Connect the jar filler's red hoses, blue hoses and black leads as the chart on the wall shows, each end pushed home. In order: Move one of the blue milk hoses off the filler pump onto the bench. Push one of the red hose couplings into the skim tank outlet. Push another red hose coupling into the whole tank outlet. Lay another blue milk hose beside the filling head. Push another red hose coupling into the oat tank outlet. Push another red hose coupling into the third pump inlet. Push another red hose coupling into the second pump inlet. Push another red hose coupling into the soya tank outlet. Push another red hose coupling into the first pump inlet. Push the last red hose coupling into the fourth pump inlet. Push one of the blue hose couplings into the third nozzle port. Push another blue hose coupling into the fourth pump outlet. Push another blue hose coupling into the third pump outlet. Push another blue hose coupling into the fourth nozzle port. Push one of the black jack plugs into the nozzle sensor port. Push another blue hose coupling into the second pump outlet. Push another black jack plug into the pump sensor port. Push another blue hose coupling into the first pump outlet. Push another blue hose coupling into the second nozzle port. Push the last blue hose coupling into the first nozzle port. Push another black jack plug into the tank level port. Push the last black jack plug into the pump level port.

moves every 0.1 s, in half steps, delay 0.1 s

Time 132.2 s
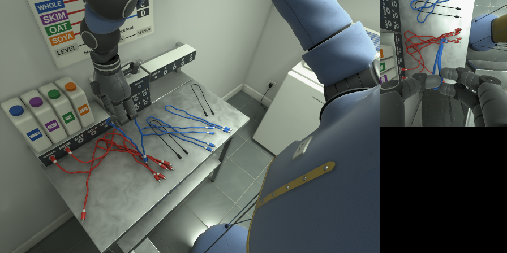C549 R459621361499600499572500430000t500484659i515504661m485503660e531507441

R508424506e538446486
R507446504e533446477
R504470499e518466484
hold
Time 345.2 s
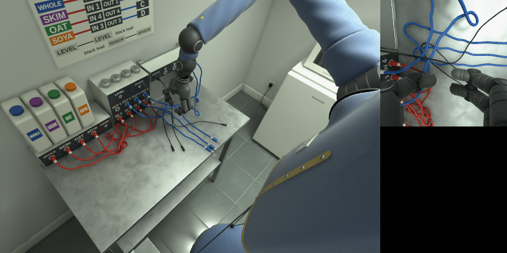C549 R503688437488599503580511440024t500476659i515522660m485522660e587541483

R581510507501424496500e611590544
R586516507502422493500e600584534
R583520506503424495500e586570522
R580522503503424495500e576548515
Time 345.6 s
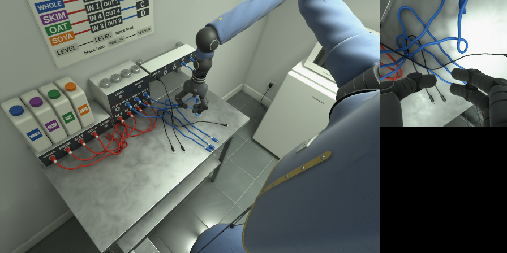C549 R522691439492600496600508495024t500476659i515522660m485522660e610555491

R582526502505424494500
R580528503505424496500e564540506
R581532505505424496500e571550506
R585534506505424496500e568534502
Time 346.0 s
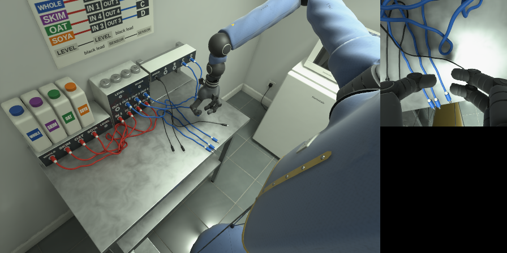C549 R540697440497600496586505551024t500476659i515522660m485522660e625564493

R583532504506424498500
R580532503506426498500
R576530502506430498500e578542495
R564524504504440499500e573544493
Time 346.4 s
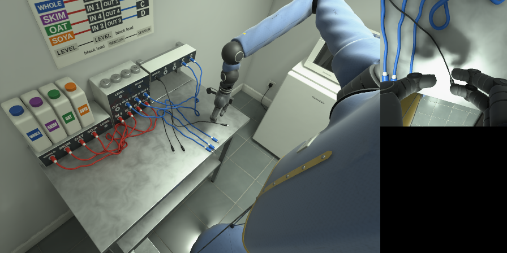C549 R558705442500600498544502590024t500476659i515522660m485522660e640570493

R549518502504456499500
R533510498502470499500
R516504497502484499500
R506500498
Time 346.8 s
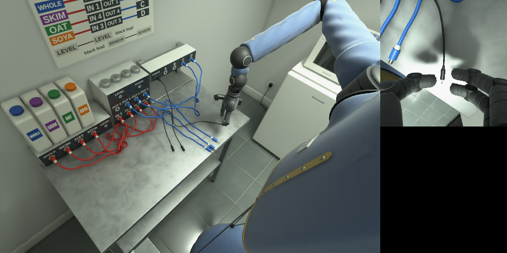C549 R568709443500600499515501599024t500476659i515522660m485522660e651577492

hold
hold
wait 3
R498496494
hold
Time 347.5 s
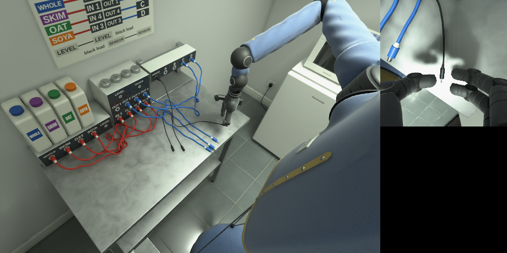C549 R568709443500600500514500599024t500476659i515522660m485522660e652577492

hold
hold
R498520499
R492540500
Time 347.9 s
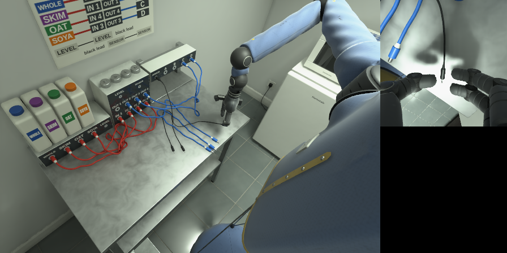C549 R568709442500600500514500599024t500476659i515522660m485522660e651577492

R493538498
R498528499
R501524496501498502500e511526497
R501522498e518530497
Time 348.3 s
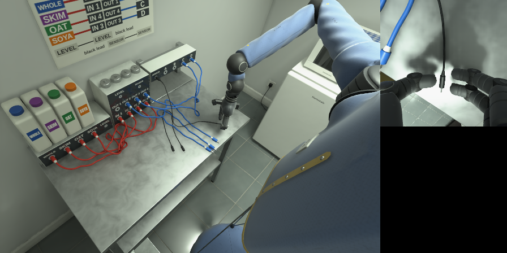C549 R567717443501600500514500599024t500476659i515522660m485522660e648581492

R501514498
hold
hold
Rt500506500i500495500m500496500
hold
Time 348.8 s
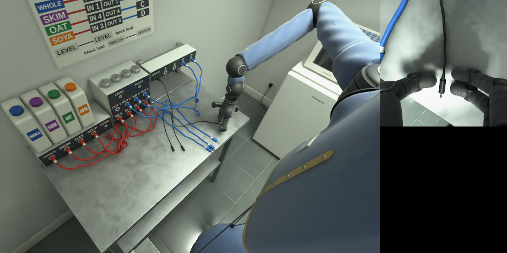C549 R567721443500600500513500599024t500476658i515522660m485522660e648585492

Rm500496500
Rt500503500i500495500m500496500
Rt500502500i500495500m500496500
Rt500502500m500496500
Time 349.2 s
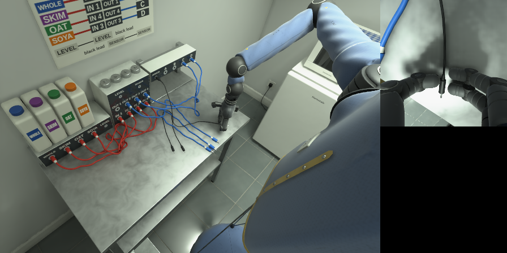C549 R567721443500600500513500599013t500482658i515517660m485518660e649585492

Rt500503500i500495500m500496500
Rt500504500i500495500m500496500
Rt500504500i500495500m500496500
Rt500498500i500495500m500501500
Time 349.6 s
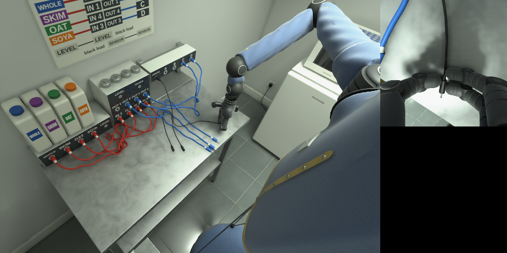C549 R567721443500600500513500599006t500485659i515512660m485514660e649584492

R501498498i500498500
Rt500502498i500498498m500498499
Rt500506498i500498498m500495499
Rt500508497i500496497m500494498
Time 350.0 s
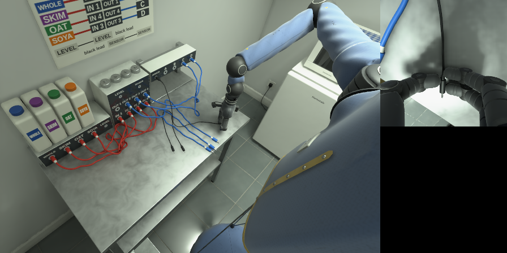C549 R567721443500600500513500599006t500483659i515509660m485514660e649584492

hold
hold
hold
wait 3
R499474498499502496500
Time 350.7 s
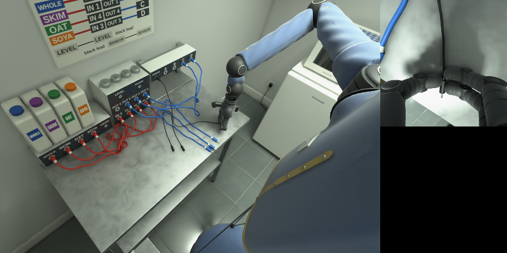C549 R567721443500600500513500599003t500486658i515510660m485513660e649584492

R495448497500504492500
R482432497500520492500
R468426497498540492500
R455420497496558493500
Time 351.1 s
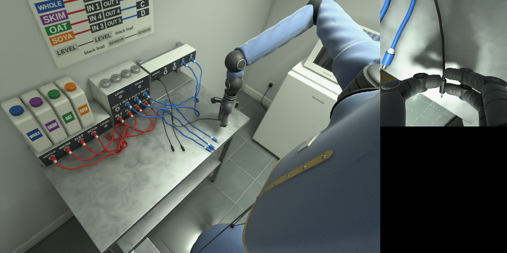C549 R565712443504600499520500598003t500486658i515510660m485513660e646581492

R447418497496568493500e463458503
R446416500496572493500e465458500
R446414500496572493500e473460500
R445414498494572494500
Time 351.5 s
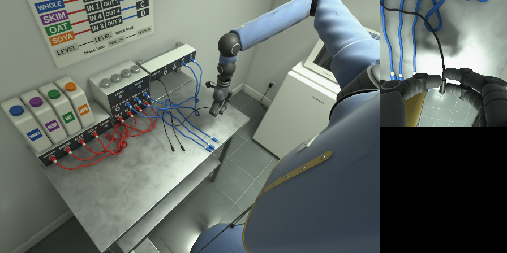C549 R555694443507600494564500577003t500486658i515510660m485513660e639572493

R445416498493570496500
R445424498493570498500
R445432498495570497500e491474498
R443442498496572499500e488460495
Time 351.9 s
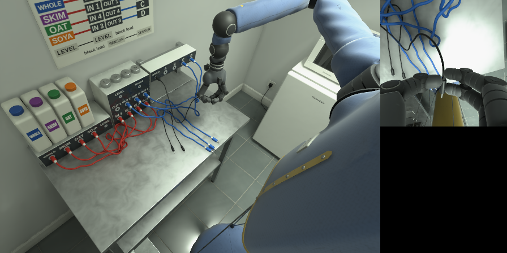C549 R542677443504599486595500532003t500486658i515510660m485513660e635565493

R443454497496572499500e491464497
R440464495498572501500e487484500
R441474497500572500500e482496501
R441486497500570500500e471502500
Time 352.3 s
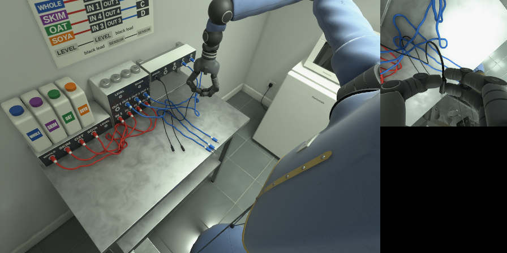C549 R529666443497599484597500477003t500486658i515510660m485513660e631558492

R438490496502572499500e465502502
R438492496502572499500e458502500
R436492494502572501500e451502498
R440494495502570499500e449500497
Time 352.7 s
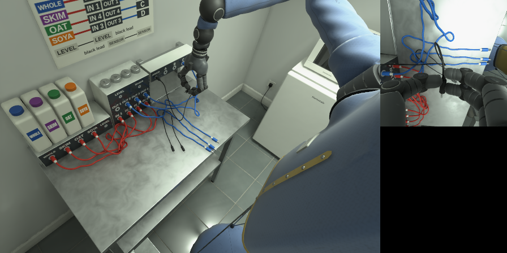C549 R515664443490599489570499429003t500486658i515510660m485513660e621557492

R441494497502572499500e446498495
R438492496500572500500e440478489
R438492494500570500500e432464483
R438492494501570498500e426478483
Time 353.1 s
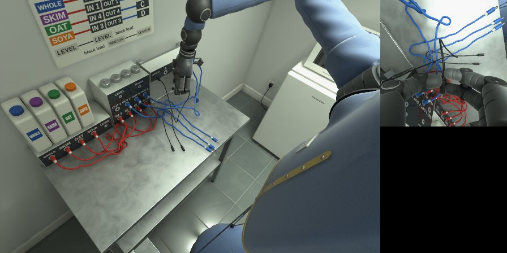C549 R501664443487599496522499403003t500486658i515510660m485513660e607554490

R436492496501572498500e425474479
R436492496500572500500e425466473
R439492498500570500500e427480474
R438504502499566496500e425486473
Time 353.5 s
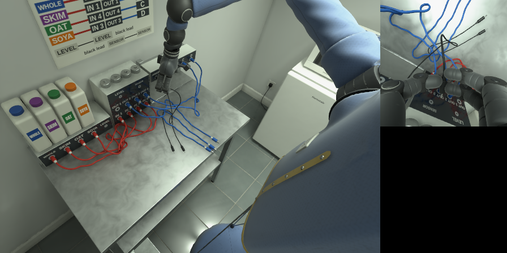C549 R487663443489599503469500405003t500486658i515510660m485513660e590547485

R436514511497554497500e426484468
R444524521496534495500e441500476
R454532528496514495500e457522488
R467536529496504495500e467530493
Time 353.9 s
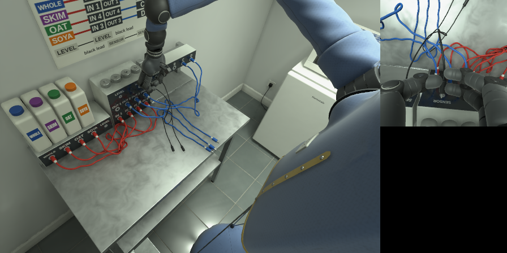C549 R473666446495600505434500425003t500486658i515510660m485513660e573544478

R474530525497500497500e475524495
R485516513e487516498
Re496510501
hold
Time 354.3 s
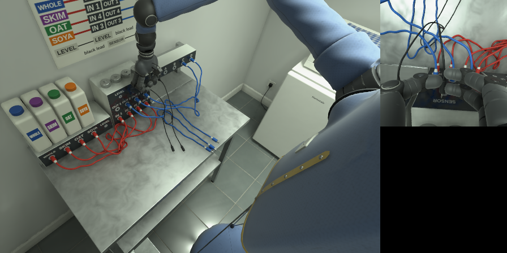C549 R467673452498600502433500426003t500486658i515510660m485513660e568548477

hold
hold
R498500494497498497500
R496502493494496494500
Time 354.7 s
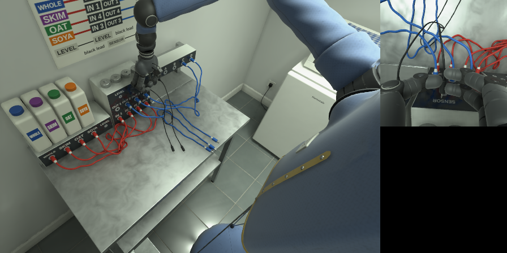C549 R467673452498600502433500426003t500486658i515510660m485513660e568548477

hold
hold
hold
hold
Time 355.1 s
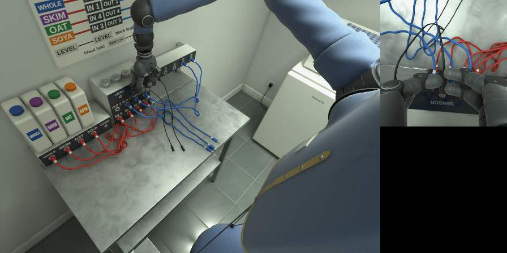C549 R467674451501600499434500425003t500486658i515510660m485513660e566549476

hold
R498506499
R494514500
R494516502502500501500
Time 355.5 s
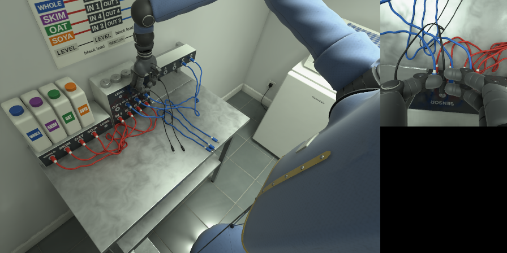C549 R467674451500600499434500425003t500486658i515510660m485513660e565549476

R494514502503502503500
R496512501
R498506501
R498504501
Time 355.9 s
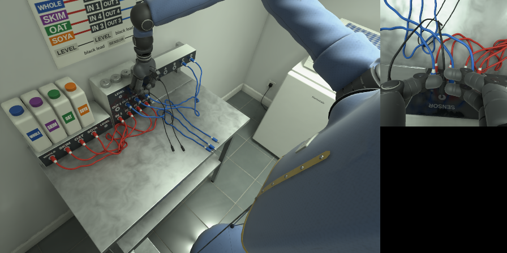C549 R465678452499600500433500425003t500486658i515510660m485513660e564552476

R496502501
R496500501
R496496501
hold
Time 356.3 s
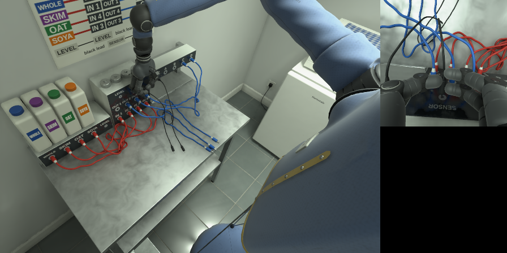C549 R464679453499600500433500425003t500486658i515510660m485513660e564553476

R499496498
hold
hold
R494496502t500509495i500493496m500492496
R491496505t500513492i500489494m500488494
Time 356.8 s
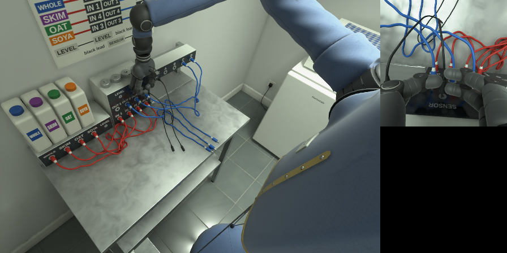C549 R464679454499600500433500425003t500486658i515510660m485513660e564553476

R488496508t500512493i500490494m500489494
R486496510t500511494i500491495m500491495
R483496513i500490495m500490495
R483496513t500512492
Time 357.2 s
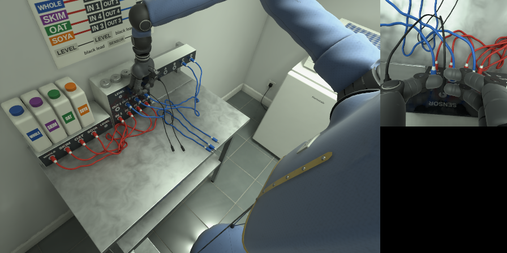C549 R463679454499600500433500425002t500486659i515510660m485512660e563553476

R486496510
Rt500513492i500488493m500489495
R490492509
Rt500514491i500487491m500488494
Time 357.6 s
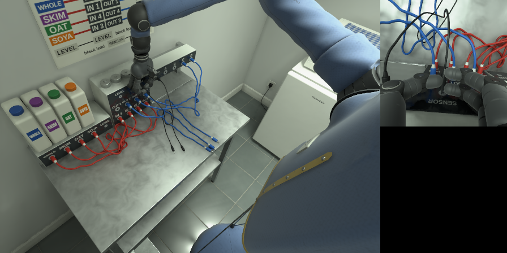C549 R462680455499600500434500425002t500487659i515511662m485512660e562554475

hold
R490492507
R495492504
R501492498e502494499
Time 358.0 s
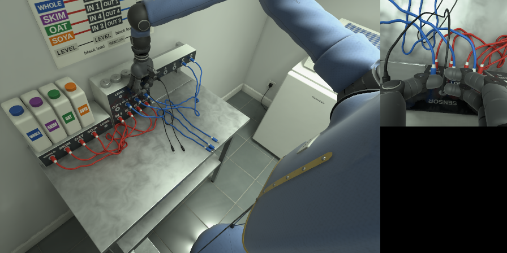C549 R462679455499600501434500425002t500487659i515511662m485512660e562554475

R505490494501496502500
R508490491503490503500
R508490491
R506494494t500511493i500489494m500490495
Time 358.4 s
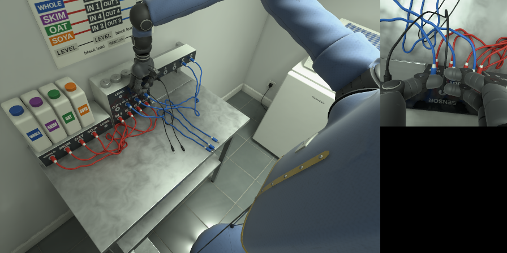C549 R463679455498600502437500423002t500487659i515510661m485512660e564552476

Rt500510494i500490494m500491496
hold
hold
R499502498
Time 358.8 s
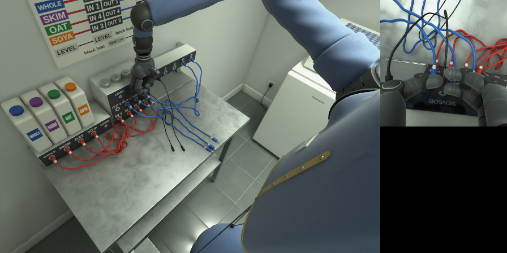C549 R464678455498600502437500423002t500487659i515510661m485512660e564551476

R498504499
R497502497
hold
hold
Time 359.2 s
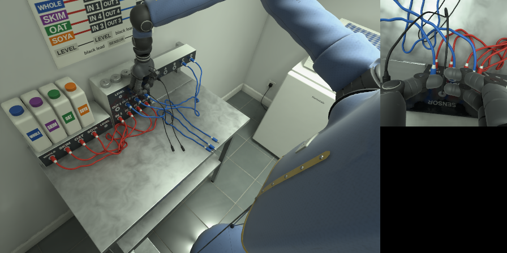C549 R463679455498600502437500423002t500487659i515510661m485512660e564552476

R501498498
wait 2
R498500499
R496502499
R496502499
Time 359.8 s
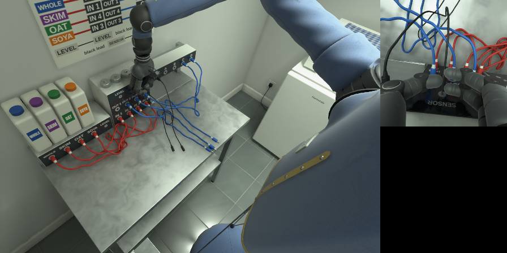C549 R463680455498600502437500423002t500487659i515510661m485512660e564552476

R498500499
R498500501
R496498501
R495498504t500511493m500491495
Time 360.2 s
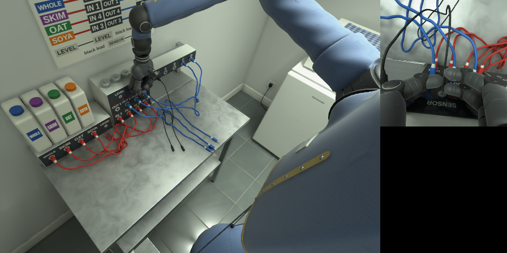C549 R462681455498600502437500423002t500487659i515511661m485512660e563553476

R495500504t500512492i500489494m500490495
R495498504t500514491i500488493m500489494
Rt500514490i500487492m500488493
hold
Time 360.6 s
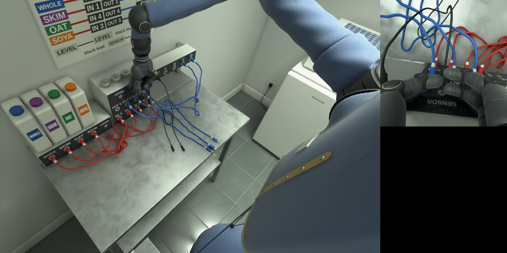C549 R462681456498600502437500422002t500487659i515511662m485512660e562553475

hold
R503498495
R511496488
R524494476
R534488467500496500500e517494507
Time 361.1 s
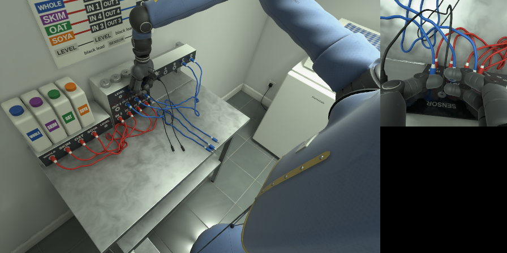C549 R463681454498600502437500423002t500487659i515510661m485512660e563553476

R546482459500482500500e526484509
R556482452500462500500e533480511
R562484450501444502500e539480513
R565486451501434502500e544478514
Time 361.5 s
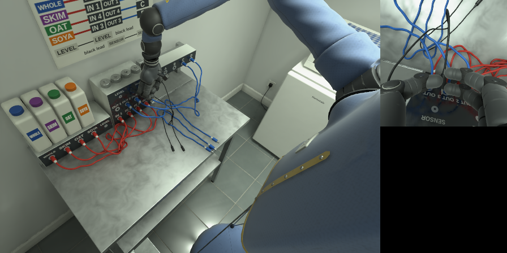C549 R474678445496600502454500411002t500487659i515510661m485512660e570549478

R567488451501430502500
R567488452501428502500
R568488454500428500500
R567492459500428500500e541488511
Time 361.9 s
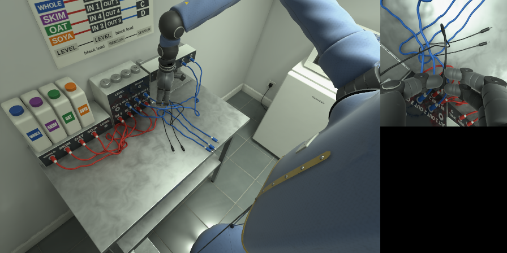C549 R488676435494600500507500400002t500487659i515510661m485512660e580544481

R567500467500428500500e543492512
R570506477500428500500e550494514
R572512489498430499500
R572518497499430498500
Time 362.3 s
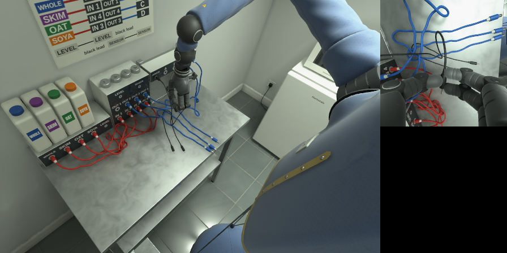C549 R504676429494600497559501419002t500487659i515511661m485512660e590541483

R572524503499428498500
R573526505500428500500e563542523
R571526508500428500500e563548523
R573526507502428499500e558538518
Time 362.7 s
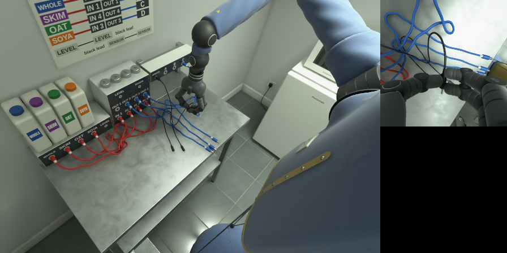C549 R520682430497600493592500462002t500487659i515510661m485512660e602546488

R573526505502428499500e562544517
R571526506502428499500e561546515
R573526507501428498500e558532512
R573528507502428499500e559538509
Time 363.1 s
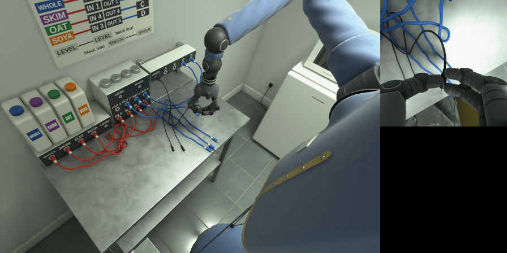C549 R536688432501600493599501516002t500487659i515510661m485512660e615555491

R569536508502426499500e562552511
R565542516504428501500
R559554522505430503500
R550562527505434503500
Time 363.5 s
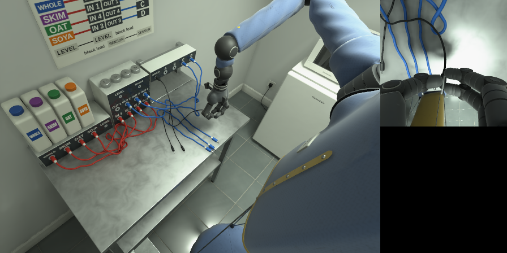C549 R551698436503600496575500566002t500487659i515511661m485512660e627564493

R542562527506438505500
R539562524506444505500
R528554517504462505500
R516546510501478504500i500488493m500488494e541548498
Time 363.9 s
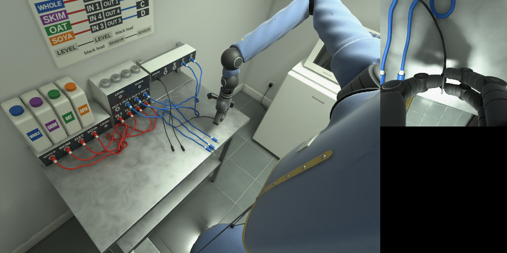C549 R560712442502600499539500592002t500487659i515510661m485512660e637572493

R507540502501490502500e530554497
R503532497e520546498
R499516498e514526498
Re512510498
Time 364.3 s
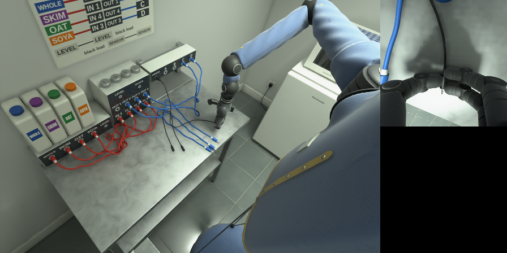C549 R562720443501600499533500594002t500487659i515510661m485512660e642582493

hold
hold
Rt500511493i500491496m500491496
Rt500504498i500497499m500497499
Rt500499500i500501500m500501500
